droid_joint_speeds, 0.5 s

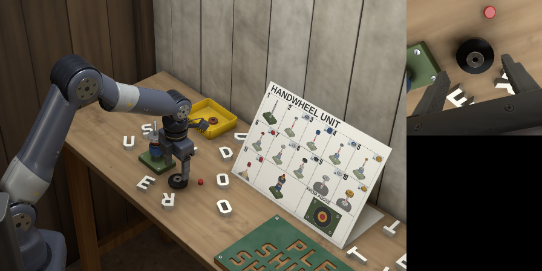R joints 57 43 77 0 60 0, 336 -420 884, 0 0 -100, -83 -55 0, 72. Torso joints 458. Base. Camera -1140 -375 2153, 79 -7 -61, -8 -100 0

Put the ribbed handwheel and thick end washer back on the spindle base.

[0.00, 0.05, 0.01, 0.00, -0.06, 0.01, 0.34, 0.000, 0.000, 0.000, 0.000]
